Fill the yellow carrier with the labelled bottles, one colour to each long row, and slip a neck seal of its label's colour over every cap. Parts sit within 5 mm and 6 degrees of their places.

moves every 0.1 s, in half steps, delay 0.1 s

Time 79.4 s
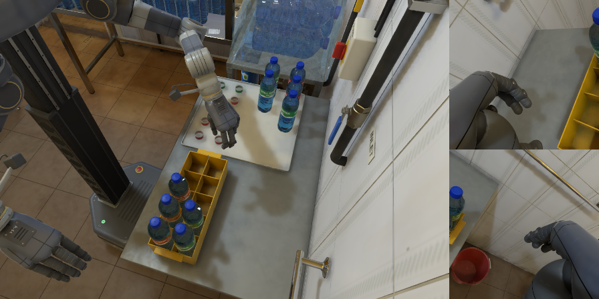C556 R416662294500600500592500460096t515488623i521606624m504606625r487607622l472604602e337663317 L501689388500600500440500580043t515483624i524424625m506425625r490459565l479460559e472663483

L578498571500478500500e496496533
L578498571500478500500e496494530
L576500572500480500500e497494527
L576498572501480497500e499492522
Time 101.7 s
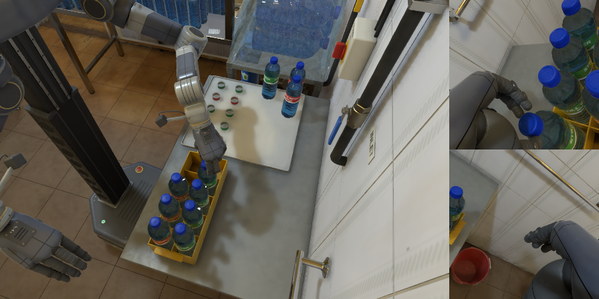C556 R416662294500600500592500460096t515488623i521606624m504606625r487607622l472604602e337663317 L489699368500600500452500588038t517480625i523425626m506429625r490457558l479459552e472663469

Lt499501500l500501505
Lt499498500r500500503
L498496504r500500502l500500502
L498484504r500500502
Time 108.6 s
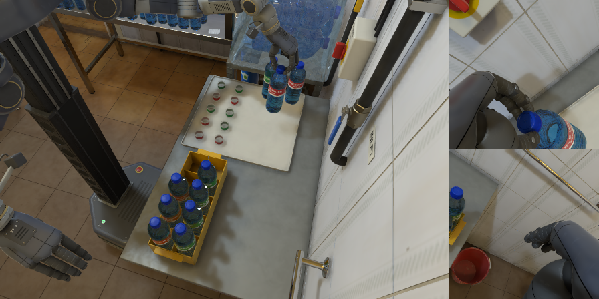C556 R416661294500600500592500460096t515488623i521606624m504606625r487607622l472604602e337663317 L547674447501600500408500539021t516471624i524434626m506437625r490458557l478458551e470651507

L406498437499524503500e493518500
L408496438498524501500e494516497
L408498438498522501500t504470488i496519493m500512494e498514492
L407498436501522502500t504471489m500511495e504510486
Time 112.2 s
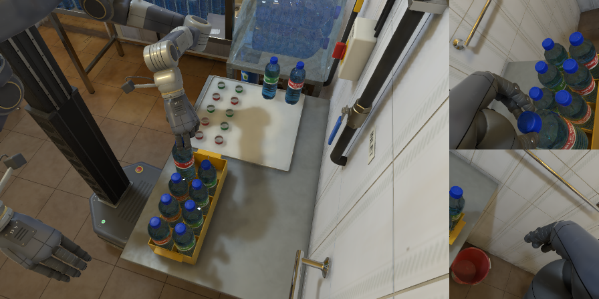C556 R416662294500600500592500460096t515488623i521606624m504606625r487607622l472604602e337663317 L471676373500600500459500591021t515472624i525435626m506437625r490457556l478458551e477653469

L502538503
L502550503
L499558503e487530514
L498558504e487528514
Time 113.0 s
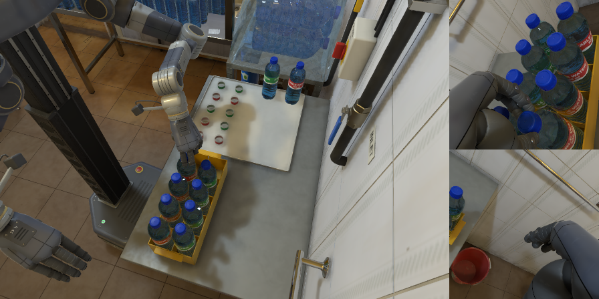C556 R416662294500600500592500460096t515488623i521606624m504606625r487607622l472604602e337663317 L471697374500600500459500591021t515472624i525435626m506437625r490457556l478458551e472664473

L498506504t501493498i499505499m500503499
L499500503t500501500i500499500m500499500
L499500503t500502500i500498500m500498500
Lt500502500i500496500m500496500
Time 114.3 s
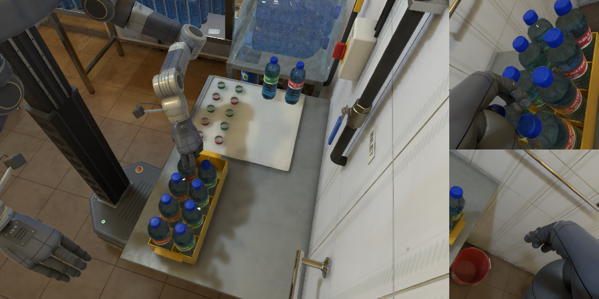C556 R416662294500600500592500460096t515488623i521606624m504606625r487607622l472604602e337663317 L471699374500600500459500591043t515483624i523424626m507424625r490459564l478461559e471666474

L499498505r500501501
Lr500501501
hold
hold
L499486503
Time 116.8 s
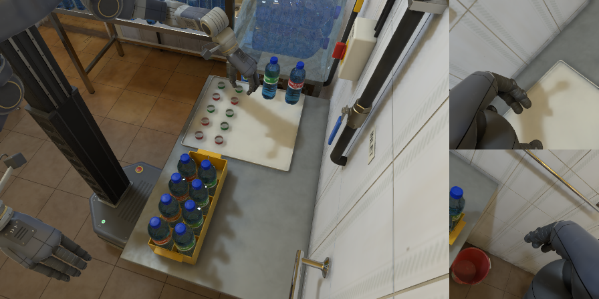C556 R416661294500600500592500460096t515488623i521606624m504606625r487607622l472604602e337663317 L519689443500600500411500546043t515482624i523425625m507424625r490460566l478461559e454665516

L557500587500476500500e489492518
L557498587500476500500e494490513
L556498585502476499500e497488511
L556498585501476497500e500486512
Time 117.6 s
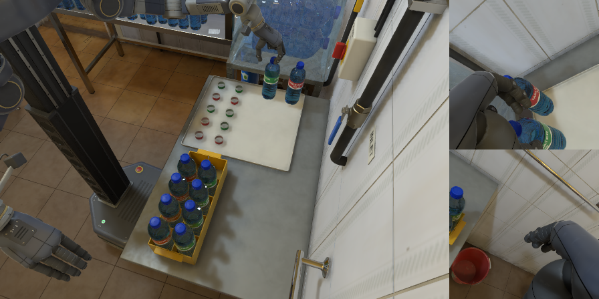C556 R416661294500600500592500460096t515488623i521606624m504606625r487607622l472604602e337663317 L544689481499600499401499512043t515482624i523425625m507424625r490460566l478461559e453661522

L530506547502486499500
L521508532501490497500e504494500
L511510519e503496501
L503506510500498500500
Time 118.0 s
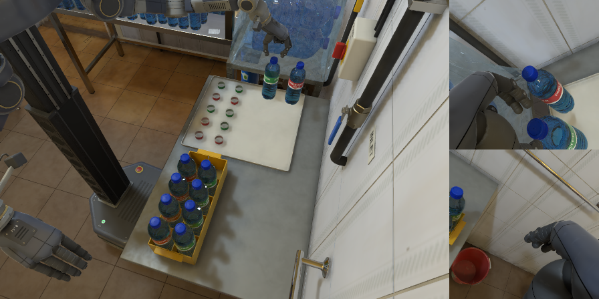C556 R416662294500600500592500460096t515488623i521606624m504606625r487607622l472604602e337663317 L551691490500600500400500503043t515482624i523425625m507424625r490460566l478461559e454659521

hold
hold
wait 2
L497500499
L496500498
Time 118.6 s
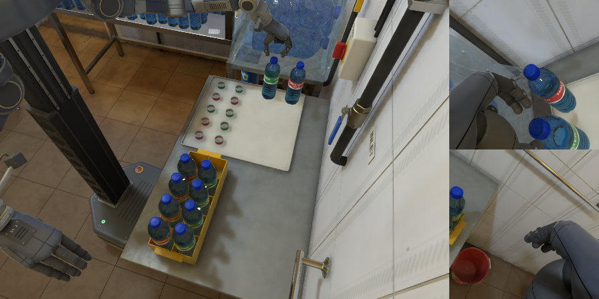C556 R416661294500600500592500460096t515488623i521606624m504606625r487607622l472604602e337663317 L551692491500600500400500503043t515482624i523425625m507424625r490460566l478461559e454659521

hold
hold
hold
L497506502
L496514505
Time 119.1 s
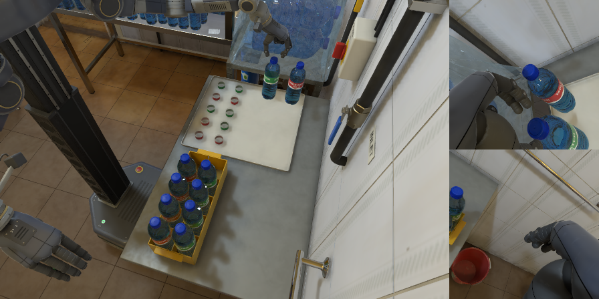C556 R416661294500600500592500460096t515488623i521606624m504606625r487607622l472604602e337663317 L551692490500600500400500503043t515482624i523425625m507424625r490460566l478461559e454659521

L498522504
L498526501
L498524501
L498516501t500496500i500503500m500504500
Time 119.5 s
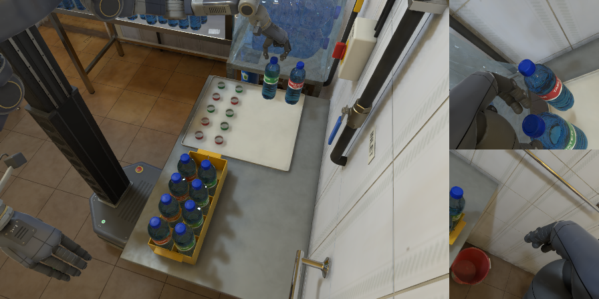C556 R416661294500600500592500460096t515488623i521606624m504606625r487607622l472604602e337663317 L551696491500600500400500503043t515482624i523425625m507424625r490460566l478461559e453661521

L498510501t500488500i500511500m500512500
Lm500512500
Lt500489500i500511500m500510500
Lt500501500i500499500m499500500
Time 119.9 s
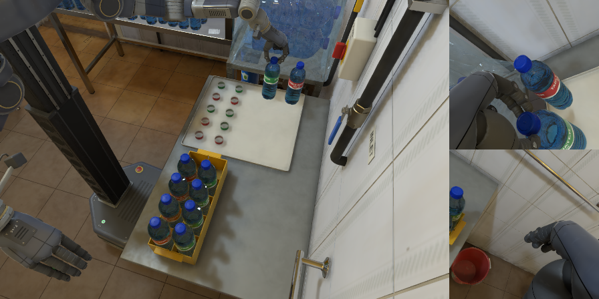C556 R416661294500600500592500460096t515488623i521606624m504606625r487607622l472604602e337663317 L551699491500600500400500503026t515474624i524433625m507434625r490460566l478461559e453662520

Lt501483495i499506498m499507497r500500499l501500499
Lt504466486i498515494m499515492r500500497l501500497
Lt506456478i497522492m499521489
Li497522491r500500497l501500497
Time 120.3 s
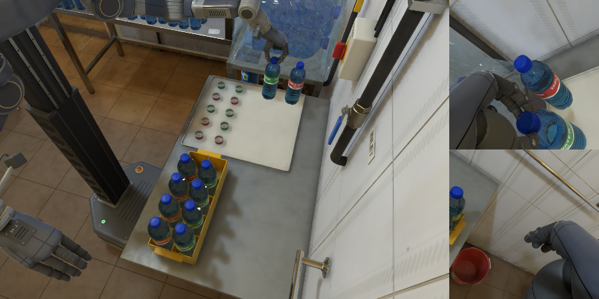C556 R416662294500600500592500460096t515488623i521606624m504606625r487607622l472604602e337663317 L551699491500600500400500503022t515472624i524434625m506435625r490460565l479461558e453662520

L497492502t506458479i496524491m499522490r500500497l500500498
L497484502l500500498
L498466501t505459479r500500497l500500498
L496448498t502461480m506515492l500499498
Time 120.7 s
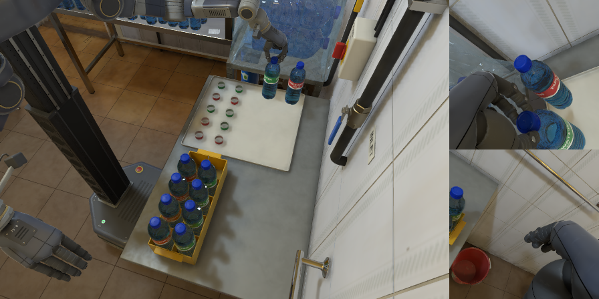C556 R416662294500600500592500460096t515488623i521606624m504606625r487607622l472604602e337663317 L551699491499600500400499503018t518470624i521433625m499441623r490460561l479461555e453662520

L493426492t499463482i500525491m506513494r500499497l500499498e515464510
L488414484500504500500t497465484i500524492m505513494l500499498e517460509
L478418466500510500500t496467485i498522492m501514493e515466505
L469430446500514500500t497470487i496518493m499513493r499499499l500499499e513474502
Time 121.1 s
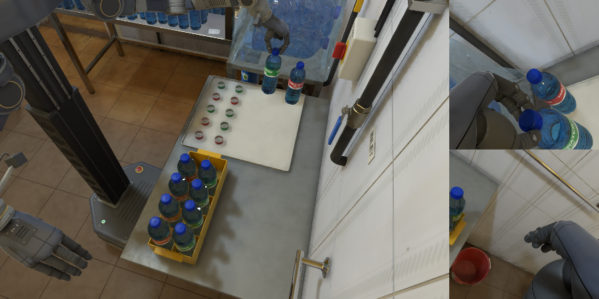C556 R416661295500600500592500460096t515488623i521606624m504606625r487607622l472604602e337663317 L550685489500600500400500504020t518471624i525434626m506438625r490459558l479460552e455656522

L459450429500518500500t499473490i496516495m499513494l500499499e510488497
L452472417500520500500t502476491i497515495m500513494r500499499e509498492
L446488411500522500500t503475491i497515495r500499499e507506489
L445494409498524501500r500498499e510508485
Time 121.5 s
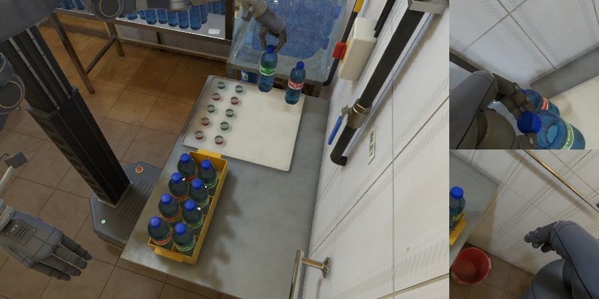C556 R416661295500600500592500460096t515488623i521606624m504606625r487607622l472604602e337663317 L542674474500600500401500517021t512471624i525435625m506436625r490458557l478458551e457653522

L445496409498524501500t504472489i496516494m499514494e514506480
L446496407500524500500t504470488i496517494m499515493e517504478
L446496407500524500500t505469487e522502474
L444496408499524503500t505467486i497519493m500516493e524500470
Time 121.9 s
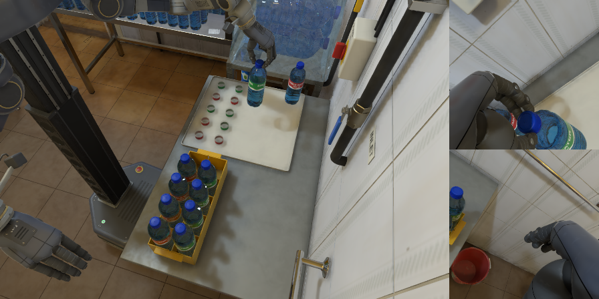C556 R416661294500600500592500460096t515488623i521606624m504606625r487607622l472604602e337663317 L531674454501600500406500534021t513471624i524435625m506436625r490457556l478458551e460655518

L444496408499524503500e527498466
L447496408500524500500t505466486e528498461
L447496408499522498500e529496458
L445496409500522500500e530494452
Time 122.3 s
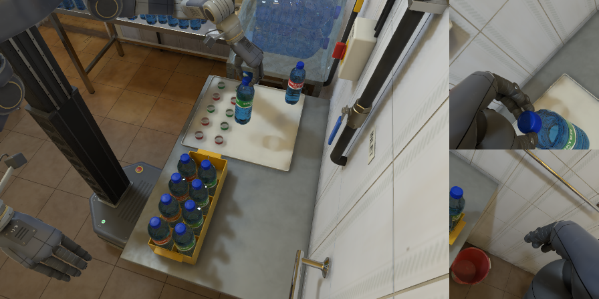C556 R416662294500600500592500460096t515488623i521606624m504606625r487607622l472604602e337663317 L519674433500600500414500551020t514471624i524435625m506437625r490457556l478458551e465655511

L445496409500524500500t504467486e530494448
L447494408498524501500t504468487m499515494e529492446
L447494408498524501500e528490440
L446496411500524500500e526490437
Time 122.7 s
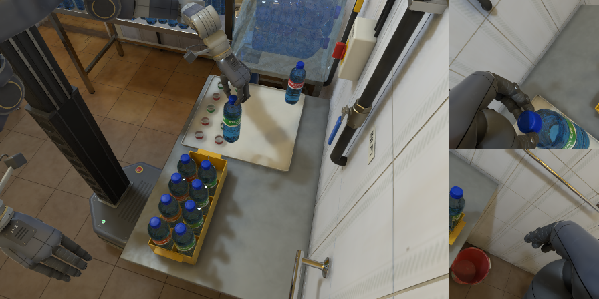C556 R416662294500600500592500460096t515488623i521606624m504606625r487607622l472604602e337663317 L508674412500600500425500566020t514471624i524435625m506437625r490457556l478458551e472654500

L450496418500522500500t504469488i497518494m500513494e522490439
L455496427497518499500e516492444
L464494442497514499500t503470488m501513494e512492456
L474494459500512500500t502471488
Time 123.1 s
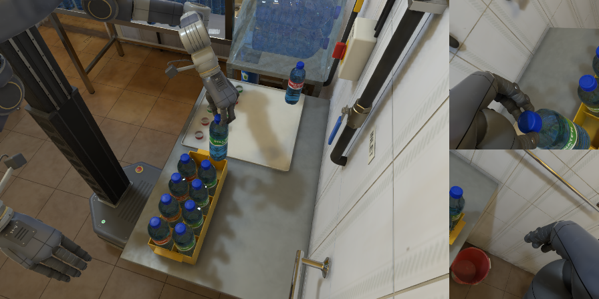C556 R416662294500600500592500460096t515488623i521606624m504606625r487607622l472604602e337663317 L497674392500600500436500577020t515471624i524434626m505437625r490457556l478458551e476652486

L483496475500508500500t502471489m500512495
L491496489i497517494
L495496499
Lt502472490
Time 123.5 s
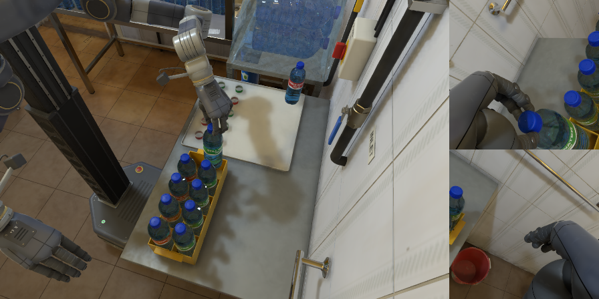C556 R416662294500600500592500460096t515488623i521606624m504606625r487607622l472604602e337663317 L493674385500600501441499581021t516471624i524435626m505437625r490457556l478458551e478651481

hold
hold
hold
Lt502473490m501511495
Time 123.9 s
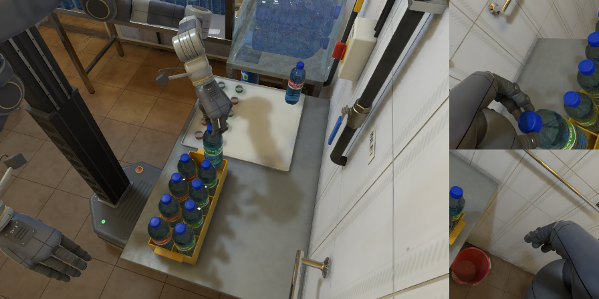C556 R416662294500600500592500460096t515488623i521606624m504606625r487607622l472604602e337663317 L493674385500600500441500581021t515472624i524435626m505437625r490457556l478458551e478651481

L499496505
hold
L499494505
hold
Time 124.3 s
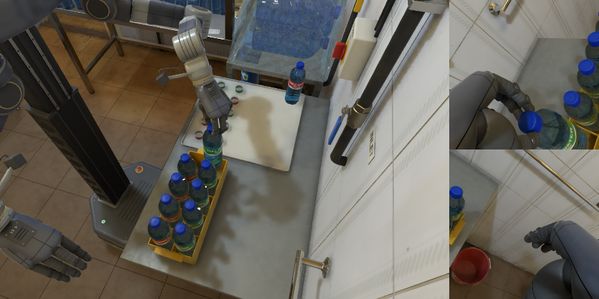C556 R416662294500600500592500460096t515488623i521606624m504606625r487607622l472604602e337663317 L493674386500600500441500581021t516472624i525435626m507437625r490457556l478458551e478651481

hold
L499500503
L499506503
L500516504
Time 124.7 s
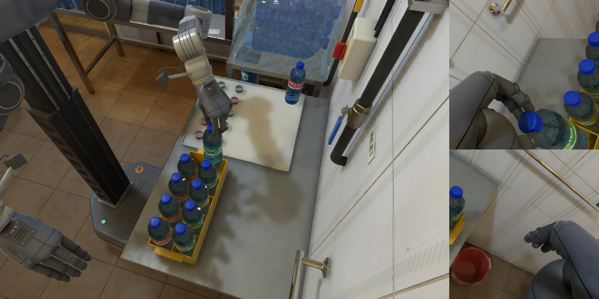C556 R416662294500600500592500460096t515488623i521606624m504606625r487607622l472604602e337663317 L493675386500600500441500581021t516472624i525435626m507437625r490457556l478458551e478651481

L500524504
L500538504
L499550503
L499558503e485528511
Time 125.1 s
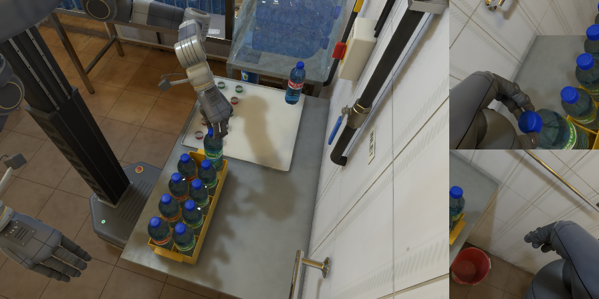C556 R416662294500600500592500460096t515488623i521606624m504606625r487607622l472604602e337663317 L494681386500600500441500581021t516472624i525435626m507437625r490457556l478458551e476655482

L498558504e485528511
L498550504e486526508
L498540504e489520504
L499524503e493512504
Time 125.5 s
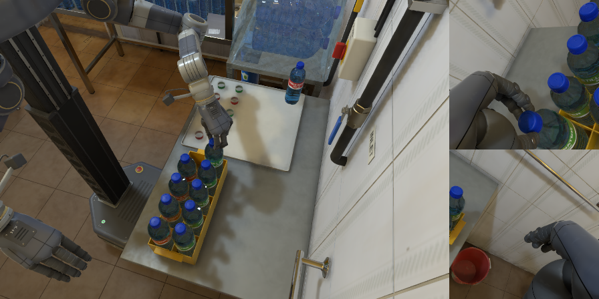C556 R416662294500600500592500460096t515488623i521606624m504606625r487607622l472604602e337663317 L494694386500600501441500581021t516472624i525435626m507437625r490457556l478458551e473661484

L499514503t501479493i497513495m500508497
L497504502t500493498i499505499m500503499
L498502504t500501500i500499500m500499500
Lt500502500i500498500m500498500
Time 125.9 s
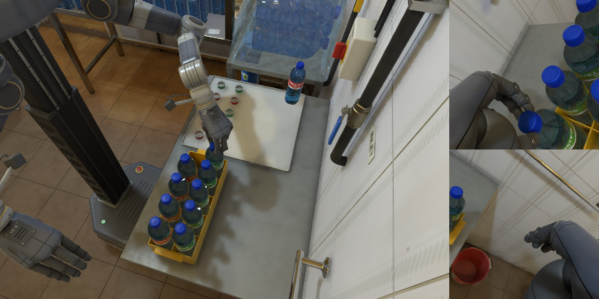C556 R416662294500600500592500460096t515488623i521606624m504606625r487607622l472604602e337663317 L494699386500600500441500581022t515473624i524435625m507437625r490457556l478458551e471663484

L499502503t500502500i500496500m500496500
Lt500503500i500495500m500496500
Lt500509500i500491500m500489500r500502504l500501504
Lt500509500i499494500m500491500r500501503l500501503
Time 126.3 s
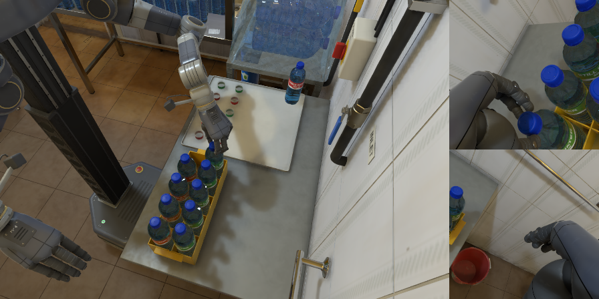C556 R416662294500600500592500460096t515488623i521606624m504606625r487607622l472604602e337663317 L494699386500600500441500581030t515476625i525430626m506433625r490457556l478458551e471664484

Lt500506500r500502506l501502506
Lt500501500r500501504l500501503
Lt500498500r500500504l500500503
L499496503r500500502l500500502
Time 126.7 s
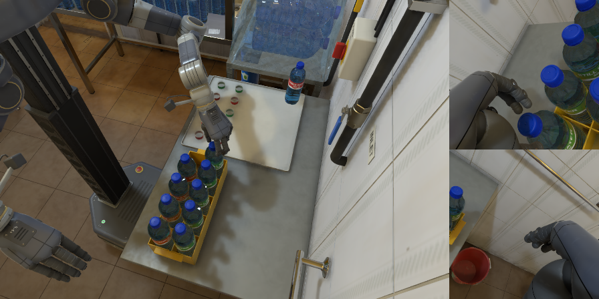C556 R416662294500600500592500460096t515488623i521606624m504606625r487607622l472604602e337663317 L494699386500600500441500581045t515484625i524425626m507424625r490459562l478461557e471664484

L499484503r500500502
L499470503r500500502
L501464506r500500502l501500501
L508466514500498500500r500501501
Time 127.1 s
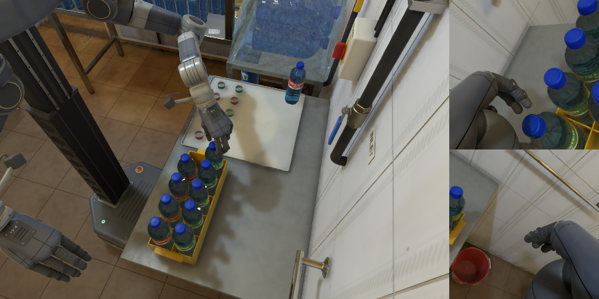C556 R416662294500600500592500460096t515488623i521606624m504606625r487607622l472604602e337663317 L494696386500600500441500581043t515482625i524425626m507424625r490459565l478461558e472662484

L525472534500492500500r500501501
L541480555500488500500e497490539
L558486573498484501500e491492549
L568494581498480501500e487498549
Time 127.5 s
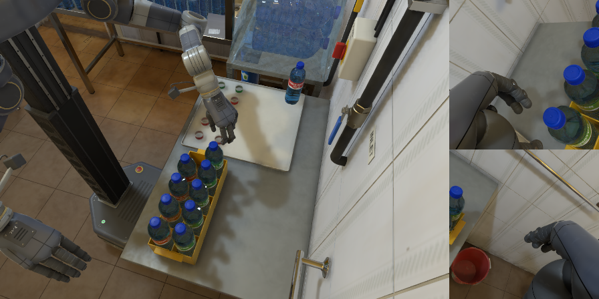C556 R416662294500600500592500460096t515488623i521606624m504606625r487607622l472604602e337663317 L499690392500600500437500578043t515482625i524425626m507424625r490460566l479461559e472660489

L570498584500478500500e484500548
L570498584500478500500e484498544
L570498584500478500500e485498539
L570500584502478499500e485498534
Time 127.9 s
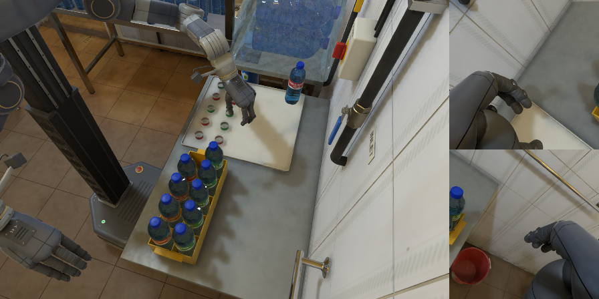C556 R416661294500600500592500460096t515488623i521606624m504606625r487607622l472604602e337663317 L515689411500600500425500567043t515482625i524425626m507424625r490460566l479461559e469659500

L571500586502480499500e488494530
L571498586500480500500e490492527
L568498585500478500500e493492520
L570498584500478500500e496490516
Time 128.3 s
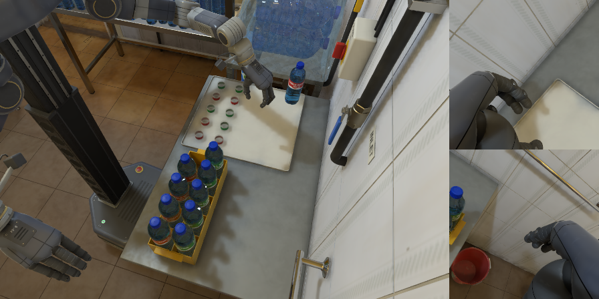C556 R416662294500600500592500460096t515488623i521606624m504606625r487607622l472604602e337663317 L530689429499600500416500554043t515482625i524425626m507424625r490460566l479461559e466659507

L570498584499478498500e498490513
L569498583501480497500e502488508
L569500583502480499500e506484503
L570498584500478500500e511480498
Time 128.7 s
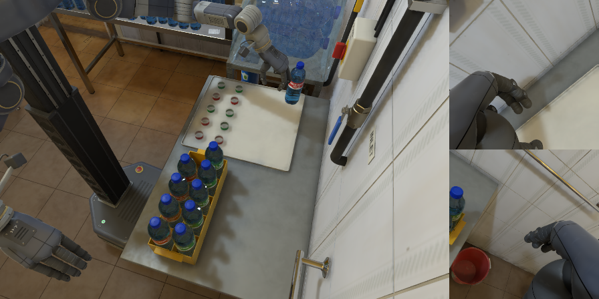C556 R416662294500600500592500460096t515488623i521606624m504606625r487607622l472604602e337663317 L546689448500600500408500539043t515482625i524425626m507424625r490460566l479461559e465656510

L570498584500478500500e513478495
L569498583501478497500e517476490
L564498579501480497500
L561498573501482497500
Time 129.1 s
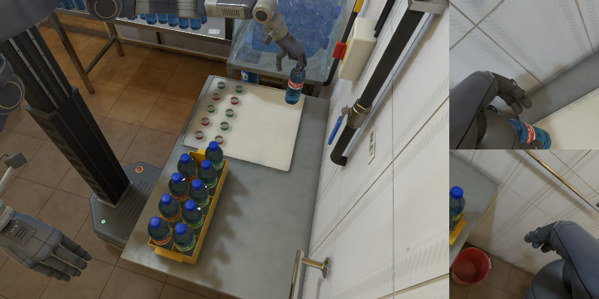C556 R416662294500600500592500460096t515488623i521606624m504606625r487607622l472604602e337663317 L562689467499600500403499523043t515482625i524425626m507424625r490460566l479461559e468651509

L552502562502484499500
L540506549500486500500
L525508532501492497500
L513510518501496497500
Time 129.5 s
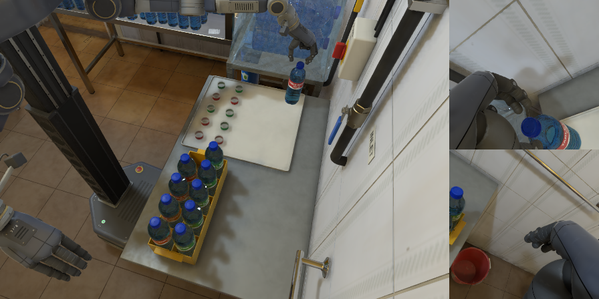C556 R416661294500600500592500460096t515488623i521606624m504606625r487607622l472604602e337663317 L574690481499600500401499511043t515482625i524425626m507424625r490460566l479461559e473646504

L505506509
hold
hold
hold
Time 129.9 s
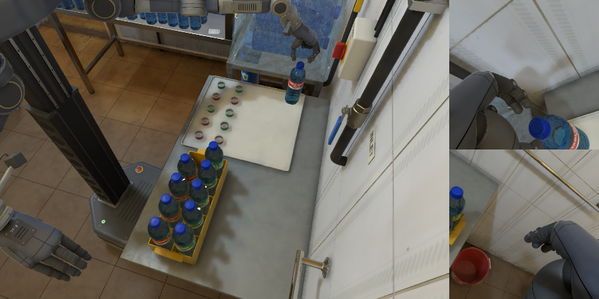C556 R416661294500600500592500460096t515488623i521606624m504606625r487607622l472604602e337663317 L576692483500600500400500509043t515482625i524425626m507424625r490460566l479461559e473646502

hold
hold
hold
L497498499
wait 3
L498506501
L497514502
L496524500
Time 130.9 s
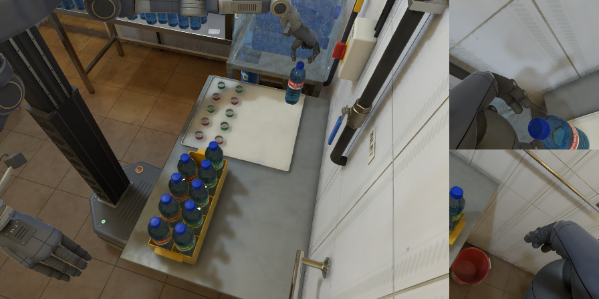C556 R416661294500600500592500460096t515488623i521606624m504606625r487607622l472604602e337663317 L576692483500600500400500509043t515482625i524425626m507424625r490460566l479461559e473646502

L497528502
L498526501
L498516501t500495500i500505500m500504500
L496508500t500488500i500513500m500512500
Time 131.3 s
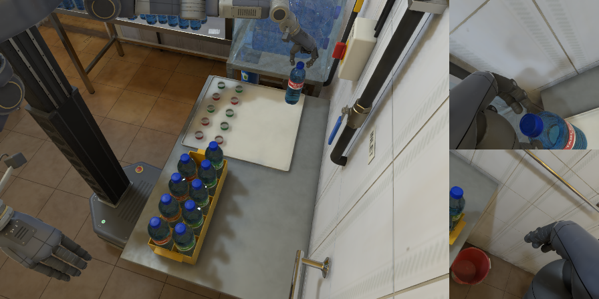C556 R416661294500600500592500460096t515488623i521606624m504606625r487607622l472604602e337663317 L576698483500600500400500509043t515482625i524425626m507424625r490460566l479461559e473649501

L497504502t500488500i500513500m500512500
Lt500490500i500506500m500510500
Lt500499499i500503499m500501499
Lt501481494i498510496m499507496r500500499l500500499
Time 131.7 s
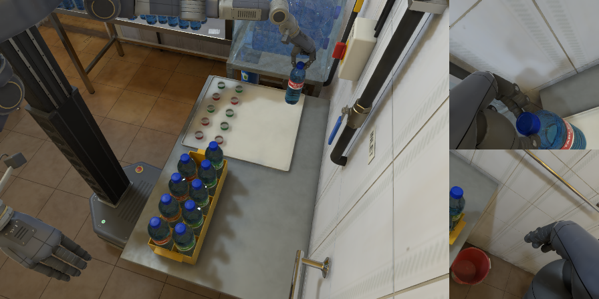C556 R416661294500600500592500460096t515488623i521606624m504606625r487607622l472604602e337663317 L576699483500600500400500509025t515475625i524435626m507435626r490460566l479461559e473649501

Lt503467487i497518494m499514493r500500497l500500497
Lt504461482i497520492m499517492
Lt505461482i497521492m499518492r500500497l501500497
L497492502t505468487i497518494m500514494r500500497l501499498
